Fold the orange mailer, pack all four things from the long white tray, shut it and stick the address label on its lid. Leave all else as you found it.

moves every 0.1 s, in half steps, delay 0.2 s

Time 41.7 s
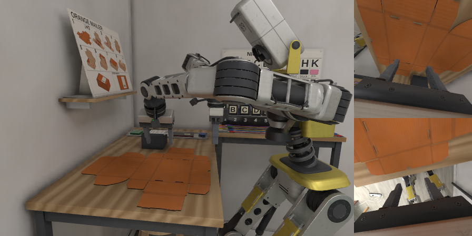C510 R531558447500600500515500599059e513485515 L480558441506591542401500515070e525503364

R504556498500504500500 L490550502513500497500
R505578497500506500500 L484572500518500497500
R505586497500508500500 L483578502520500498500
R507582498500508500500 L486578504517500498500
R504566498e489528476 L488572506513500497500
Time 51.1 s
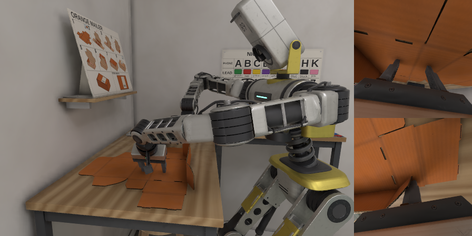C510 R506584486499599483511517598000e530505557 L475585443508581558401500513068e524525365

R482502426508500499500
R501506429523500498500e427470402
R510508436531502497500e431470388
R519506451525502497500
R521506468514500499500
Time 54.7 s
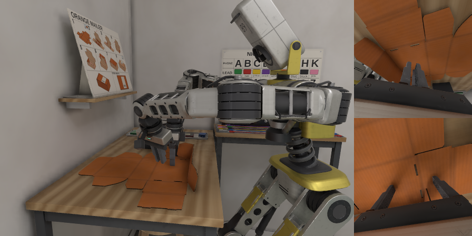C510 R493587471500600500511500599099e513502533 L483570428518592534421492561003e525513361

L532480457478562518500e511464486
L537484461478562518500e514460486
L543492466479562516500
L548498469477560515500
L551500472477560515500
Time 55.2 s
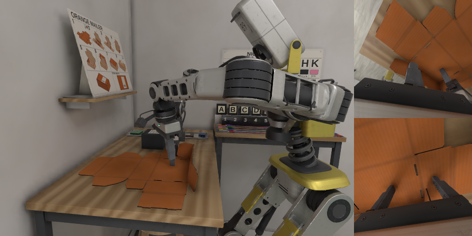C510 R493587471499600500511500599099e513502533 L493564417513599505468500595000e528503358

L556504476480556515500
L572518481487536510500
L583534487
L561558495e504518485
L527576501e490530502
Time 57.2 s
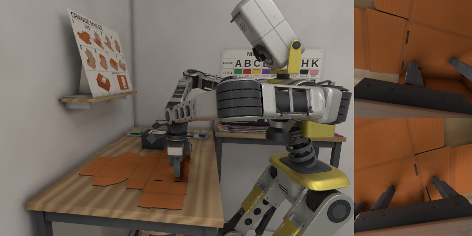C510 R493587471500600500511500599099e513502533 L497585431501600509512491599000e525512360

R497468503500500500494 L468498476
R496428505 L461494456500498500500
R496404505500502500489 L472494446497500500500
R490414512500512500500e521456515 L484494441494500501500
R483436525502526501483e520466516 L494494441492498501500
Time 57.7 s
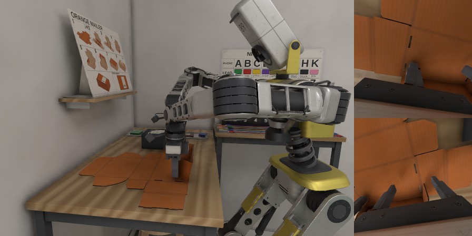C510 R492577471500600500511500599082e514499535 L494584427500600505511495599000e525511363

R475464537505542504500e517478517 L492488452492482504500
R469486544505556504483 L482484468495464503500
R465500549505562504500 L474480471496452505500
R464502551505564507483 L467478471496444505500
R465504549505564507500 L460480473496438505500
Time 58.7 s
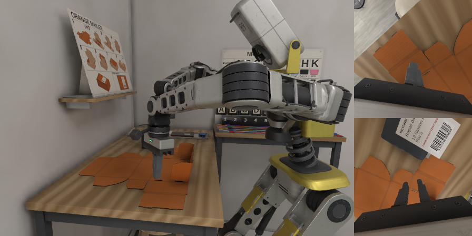C510 R477567492497600509587498549024e521492543 L479576408495600494442502581000e528504358

R477542522503556505500 L449502492495440506500
R482536519503546505500 L447506496497440507510
R490522510503526503500 L453508498498446506500
L463508498499456504500
L479506501497476503500
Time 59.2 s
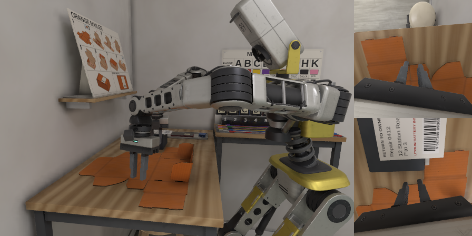C510 R471577498498599514600501502024e518498541 L465576406495599488407500538024e523506367

L492502501499492502500
hold
hold
hold
hold
R503500500
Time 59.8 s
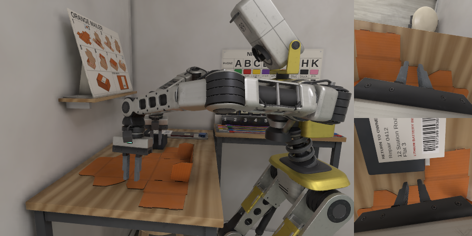C510 R471577499499599514600501501024e518498541 L461577406496599487403499523024e521508373

hold
R503500500
hold
hold
hold
R501528496 L506528499
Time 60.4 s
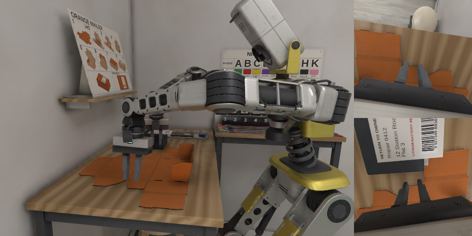C510 R472577499499599514600501501024e518498541 L461577406495599487403499523024e521508373

R502552494 L510552500
R502554494500498500500 L507554501500498500500
R501534496 L503534503
R501516493 L502518507
R498506490 L500506510
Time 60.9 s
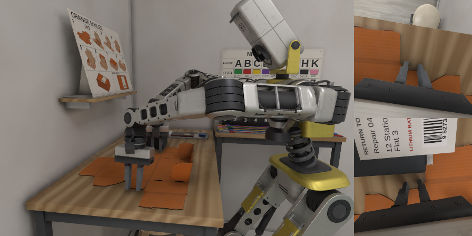C510 R472586498498599514600501502024e516502539 L462586406496599487402499522024e521512372

R499506486 L500504513
R500506484499500502500 L500502513502500501500
R500502484500500510500 L500500510502500510500
R499500486498500519500e507506516 L500498510503502518500
R499498486498500524500e511506522 L501496508504502524500
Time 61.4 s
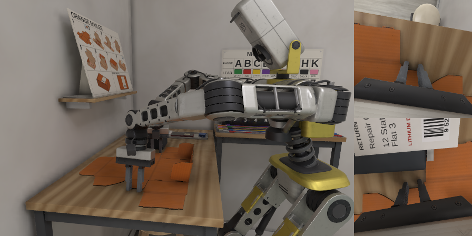C510 R472587497498599516600502502024e515503538 L462587408494599486402497522024e521513374

R499498486497502523500 L501496508505500522500
R499500486495512516500 L502498510507488513500
R501502486492524507500 L503500513509476505500
R503502490490530502500 L502500510508470499500
R503502493489528501500 L503500505510472498500
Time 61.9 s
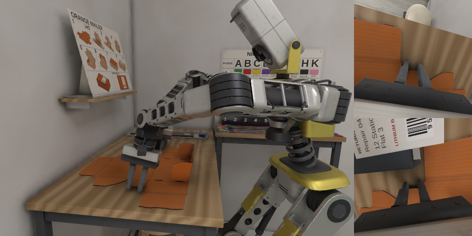C510 R472586496482597518598519495024e517503541 L463586408479597487403481515024e523509367

R502496491485518496500 L502494507512482494500
R499488489482506491500 L501486511514494489500
R497480485476500491500 L502480517521502484500
R498476480469496490500 L504476521528504481500
R497474475462494490500 L504476524535506482500
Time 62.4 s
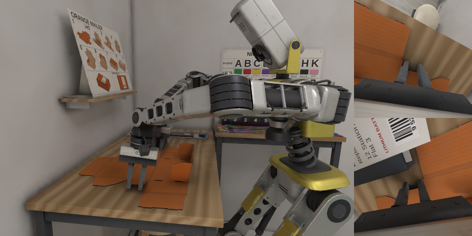C510 R472585496489599511597513478023e518504543 L463584408487599492401486498024e523510367

R497474472456490490500 L503478528539510483500
R496478466460488496500 L504480534538514487500
R494482459466486501500 L504482539533514494500
R493488442472488503500 L506488556528512497500
R491498426475490503500e484510482 L506498575525510497500
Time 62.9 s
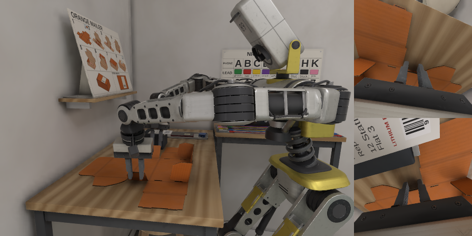C510 R472578490496597478599500484024e523507551 L464578414501597523400500505024e524514364

R492516421477494502500 L507516580523506498500
R492530427482498503500 L506532572518502499500
R494538447489500501500 L504538552510500500500e495522522
R497530472 L503530528e493510518
R502492517507502501500 L500492484492500501500
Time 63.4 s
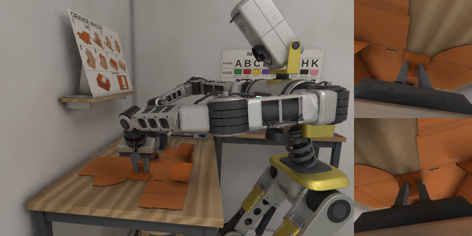C510 R469582472496591459600500490024e519512546 L465582432504591541401500511024e522521368

R507456552518502499500 L496456448480500502500
R506454572528500497500 L492454427472498503500
R507478570534500496500 L493478430468498502500
R503494544524500496500 L494494457477500502500
R502498517
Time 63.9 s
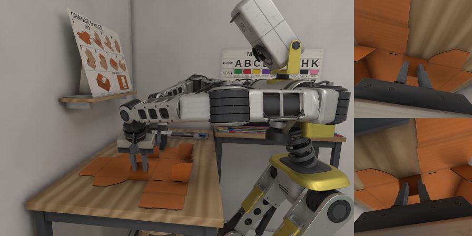C510 R470577481497596472599500490024e520509547 L464577423503596528401500510024e522515368

hold
hold
L500500500
hold
R500498500502496501500 L501498498498504499510
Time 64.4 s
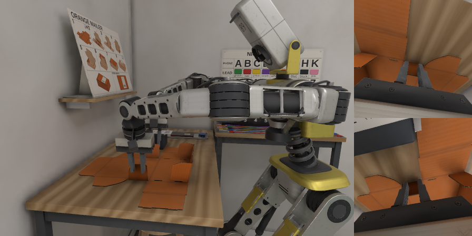C510 R471577485498598479599500490024e520506547 L464576419502598521401500510024e522513368

R497492503502478501500 L504486495496520502500
R495484506502460501500e496490492 L508474491496540505516
R494478508502444501500e493492489 L512466489497554507500
R494474508503436503500 L516466490495562506512
R492476504503432503500 L524470496494566508500
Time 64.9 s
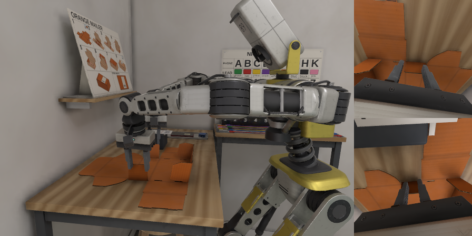C510 R470574485501598480600501510024e520506546 L465573418504598518405498530047e522512368

R490478497502432501505 L533480501494566508511
R489478491502432501500 L539486506494566508500
R489482486503432503500 L544492512492566507511
R487488481503432503500 L546494517492566507500
R485494480503432503503 L544494515494566508511
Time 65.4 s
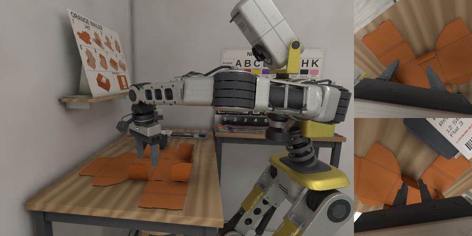C510 R468568485510598486575502566029e516505541 L473567418505599510439495579081e524507365

R488504480503432503500e480496455 L546494514495566506500
R489514478503434503500e483502458 L546498514495564506508e505490491
R491528482503446503500 L540514511495556506500e503492497
R497542487502462501500 L531536510496544505500e500508497
R502552494500480500500 L518568507497524503500
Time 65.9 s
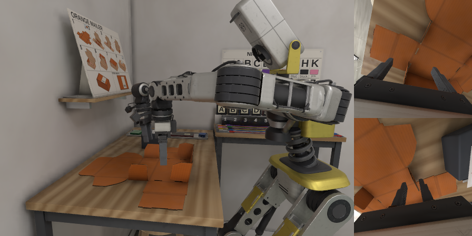C510 R464569480514599496523500597032e511505530 L485566422501600502495498600101e526505362

R505548497500494500482 L506590502
R504530498 L502582501
R503510500500500500486 L500562500
L500546500500500500500
R502496501500500503500 L498536499
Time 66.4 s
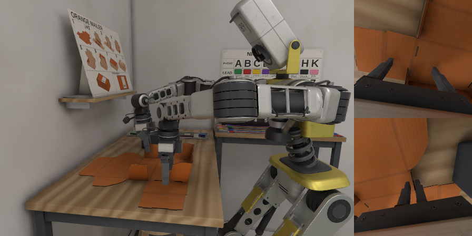C510 R465579478514599499511500599002e509511527 L488584423500600500511500599101e525512362

R510488498501500508500 L498526499
R520478498501500511500
R529476496500500513500
R535478492500500513500 L500528497
R539482490500498510500
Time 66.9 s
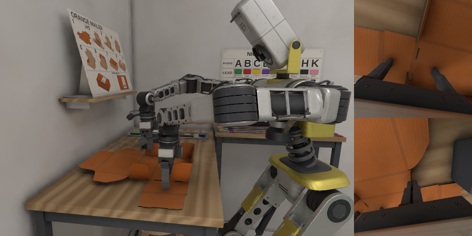C510 R467576479505600500511499599003e511509530 L488587423500600501512499599100e524515363

R540484489500496510500
R543490488500496510500 L498528496
R543494488500498510500
R543500488500496510500
R543506488500496510500e510486510
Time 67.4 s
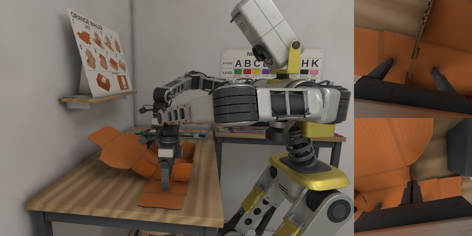C510 R476573478490599502512500599003e515504538 L489587423500600501514499599100e524515363

R546512488500496510500e508488509
R543514488501496511500e503498503
R540522489502496510500
R537528489501496508500
R533536491501496508500
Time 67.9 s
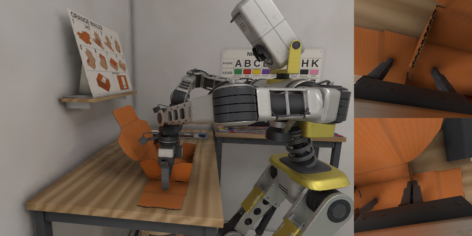C510 R485574477474597503513500599003e518501542 L489587423500600500514500599101e524515363

R528538491501494508500
R518530494
R508520493500496497500
hold
hold
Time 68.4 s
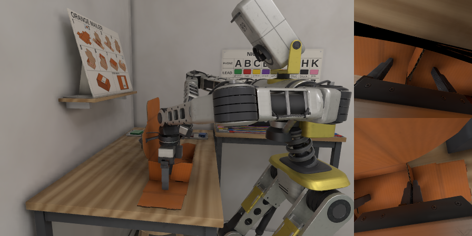C510 R491579476464593504512500599003e517503541 L489587423499600500514500599101e524515363

L497508497502496523469
L496490499507498549460
L496478499508500560460
L497470500508500560460
R500510500 L499474502507500552463
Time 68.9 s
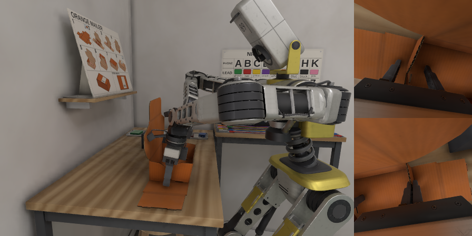C510 R491579475464593504511500599002e517504541 L488586423477597503514500599051e526513359

L499480502508500540478
L497488500505498522500
hold
hold
L497496503502502504500
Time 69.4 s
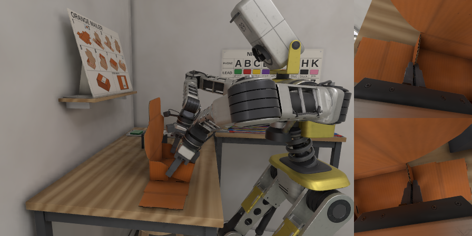C510 R491579475465594503511500599002e517503541 L488581423446584507513500599003e530512352

hold
hold
L493508502499500492505
L489516501498500480500
L489524501497500475500
L493528502496500479500
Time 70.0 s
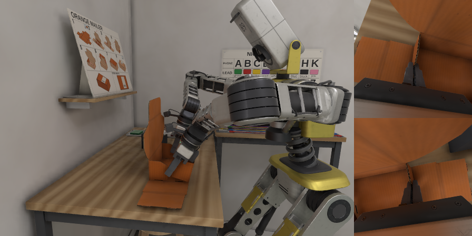C510 R491579475465593504511500599002e517504541 L487581423449586507514500599004e530511352

L495530503497500485500
L497532500498498490505
L500528500
hold
hold
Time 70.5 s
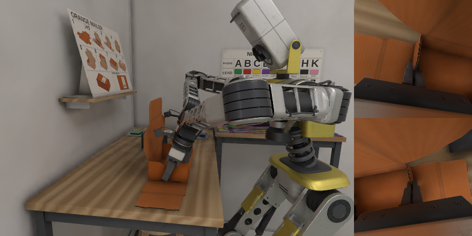C510 R491580475464593504511500599002e517504541 L486585424461592506514500599004e528512355

hold
R500502500500500500500
hold
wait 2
R497500500500500500514 L503514500500500500490
hold
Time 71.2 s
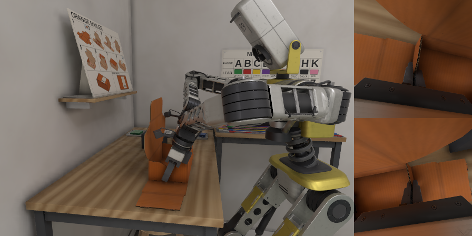C510 R491580475464593504511500599002e517504541 L485586424461592506514500599004e528512356

hold
hold
R503492500500500497500 L503514490
R506472499499500494500 L501514470
R507448501 L498514445498498499500
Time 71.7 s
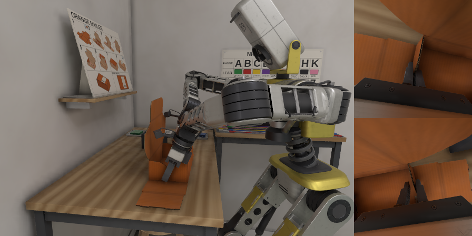C510 R491579476464593504511500599016e517504541 L485586424461592506515500599003e528512355

R509428502 L494514425
R513426513497504495494 L490514417
R516446541487514481500 L488514413
R518466564479522472496 L490512420501498498500
R521478576474526466500 L495512442511498496500
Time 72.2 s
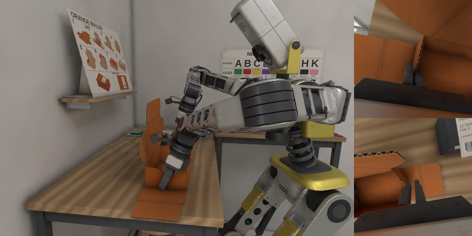C510 R494564478469595502513502599010e521498545 L484586409461592506514499599003e535512346

R519482575475526467495 L498512465519498495500
R516488567478522470500 L501510480521498494500
R511502547479520478500 L500510487517498495500
R506532515472520487500
R500558490468520495500 L502510494503498497500
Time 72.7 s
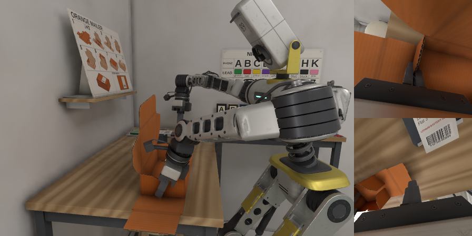C510 R498559496495599484537517591000e539504564 L482586400462591519514485598003e545514335

R497574482473514499500e521526515
R497572482480508502500e509518505
R497560485486502501500 Le500500500
R497544485492500501500
R496522476494500501500
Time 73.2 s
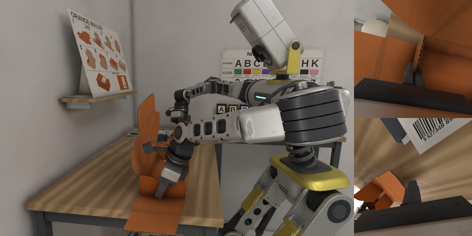C510 R499575494495592462549535580000e547512570 L482586399462590521514483598003e546515334

R497508469494500501500
R494500467494500501500
R495490465496500502500 L501512496497500497500
R495462462 L501512496488500498500
R493440451499496502500 L504512501482500501500
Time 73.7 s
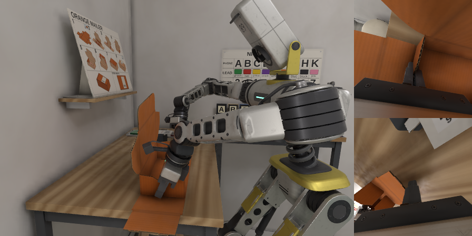C510 R498579488495590457548540578000e543513568 L482586399462590521513483598003e546514334

R490438446502490504500 L505512504479498501500
R490442446504482508500 L504514501479498501500
R489446440506476512500
R489456434508472512500
R487468430515470510500 L504512498
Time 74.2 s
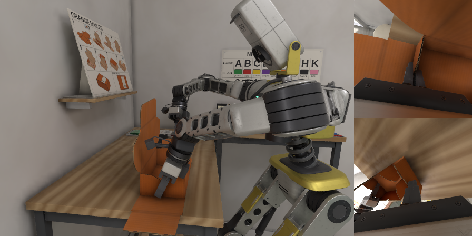C510 R496564475494591458539541583000e534507561 L482586399460591507513498599003e542512338

R487480430519470508500e437460416
R488490429521476506500e442460407
R490504430522486502538
R490522436518494499500
R492540450513498500540
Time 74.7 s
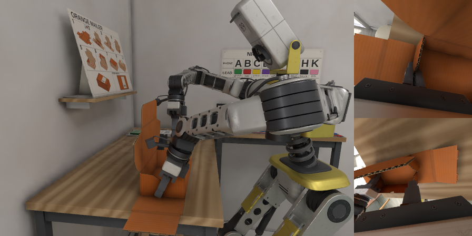C510 R493558456496596472514529595000e519498542 L482586399460591505513500599003e541512339

R496560471506500499534
R494568485506502505508
R489562491518504519500
R485548493526504534473
R485546506528504541500 L504512498500500497500
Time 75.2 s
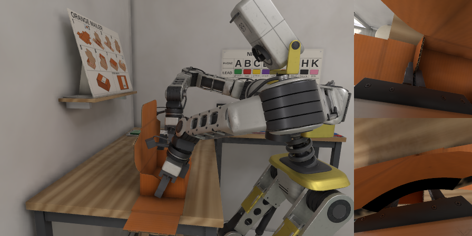C510 R491571447495598483513518597054e510500525 L482586399460591505513500599003e541512339

R482552519526504544488
R481530523522504549500e498480445
R487518523519502544489
R494512513511502527500
R502510507505502509488
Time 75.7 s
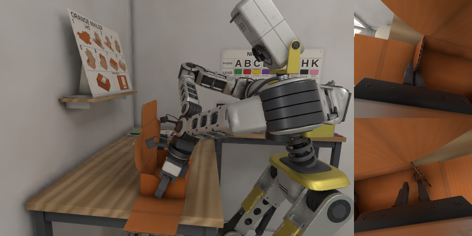C510 R486581449456590506513500599012e508495509 L482586399460591506513500599003e541512339

R505508504502500501500
L503512497
hold
R503506500
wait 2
R503518500
R503530500
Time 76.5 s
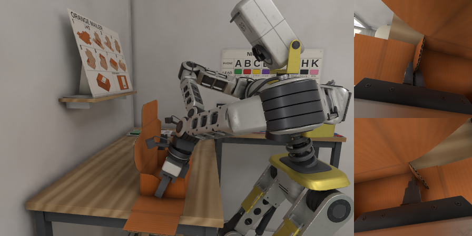C510 R486581451449585510514497599000e508494505 L482586399460591506514500599003e541512339

R507538501
R510540500
R510534500
hold
R512524502
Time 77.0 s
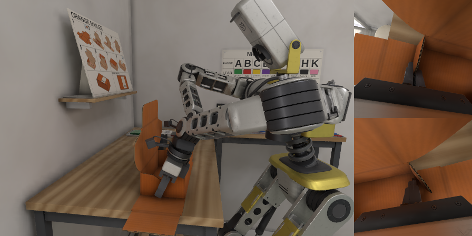C510 R485585451448585510514497599000e508497504 L482586399460591506514500599003e541512339

R512522502501500498515
hold
hold
hold
hold
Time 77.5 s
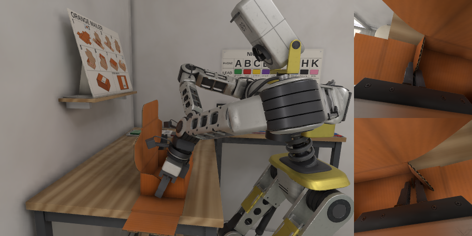C510 R485585451449586510514497599015e507497505 L482586399460592506514500599003e541512339

hold
R517500501500504500503
R523480506500506500485
R516476505
hold
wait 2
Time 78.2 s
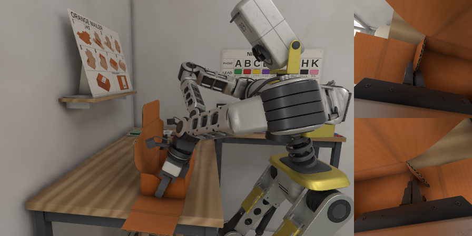C510 R488582452450586511516497599000e508495505 L482586399460592506514499599003e541512339

hold
hold
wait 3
R496502499
hold
hold
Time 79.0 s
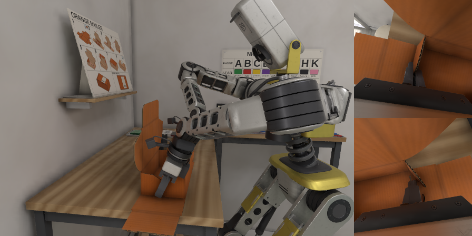C510 R488582452449585511516497599000e508495505 L482586399460592506514500599003e541512339

hold
R500514500
R498526499
R498528499
R500522500
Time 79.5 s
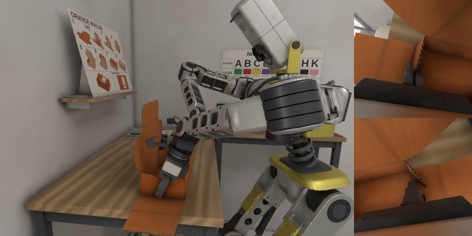C510 R488583452449585511516497599000e508496505 L482586399460592506514500599003e541512339

R502522501
R502522501
hold
R502522501500500500515
hold
hold
